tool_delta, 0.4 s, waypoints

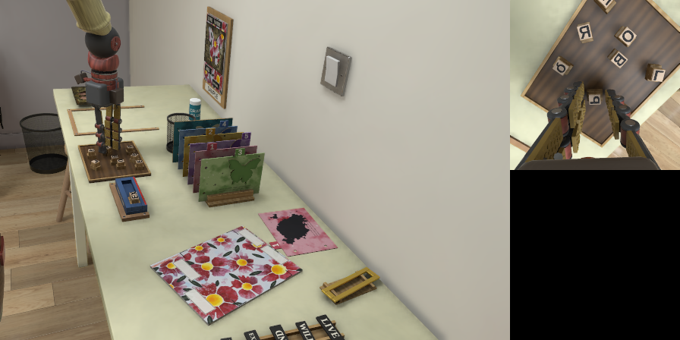R -342 557 1139, 0 100 0, -41 0 -91, 28. Camera 596, 5 46 89, 99 -11 0

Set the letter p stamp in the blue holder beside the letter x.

R499500501500500499483
